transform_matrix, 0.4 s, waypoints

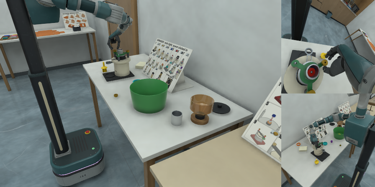R 459 109 957, -1 -1 -100, -85 53 0, 30, tips 14 24 124, 24 70 126, 6 70 125, -10 40 66, -22 39 59. Base. Camera 29 -1288 1333, 36 80 -48, 90 -43 -4
matrix: -0.527 -0.850 -0.006 0.459 -0.850 0.527 -0.005 0.109 0.008 0.003 -1.000 0.957; gripper: 0.030; thumb: 0.014 0.024 0.124; index: 0.024 0.070 0.126; middle: 0.006 0.070 0.125; ring: -0.010 0.040 0.066; little: -0.022 0.039 0.059
base: 0.000 0.000 0.000

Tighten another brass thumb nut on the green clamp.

matrix: 0.171 -0.985 -0.001 0.461 -0.985 -0.171 -0.008 0.110 0.008 0.003 -1.000 0.957; thumb: 0.014 0.025 0.124; little: -0.021 0.039 0.059
